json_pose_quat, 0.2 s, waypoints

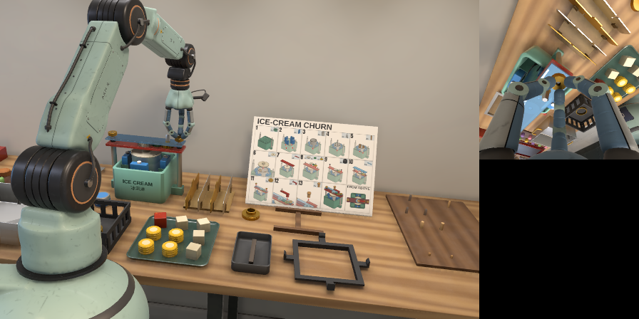R 533 -177 225, 0 1 -100, -100 5 0, 15, tips 0 -15 147, 13 10 148, -12 8 147. Base. Camera -745 -294 679, 92 -6 -39, -4 -100 5
{"arm": {"position": [0.533, -0.177, 0.225], "rotation": [0.002, -0.691, 0.723, 0.004], "gripper": 0.015, "thumb": [0.000, -0.015, 0.147], "index": [0.013, 0.010, 0.148], "middle": [-0.012, 0.008, 0.147]}, "base": [0.000, 0.000, 0.000]}

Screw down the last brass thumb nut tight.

{"arm": {"position": [0.533, -0.177, 0.229], "rotation": [0.002, -0.662, 0.750, 0.004], "gripper": 0.019, "thumb": [0.000, -0.014, 0.147], "index": [0.014, 0.010, 0.148], "middle": [-0.017, 0.009, 0.149]}, "base": [-0.001, 0.000, 0.000]}
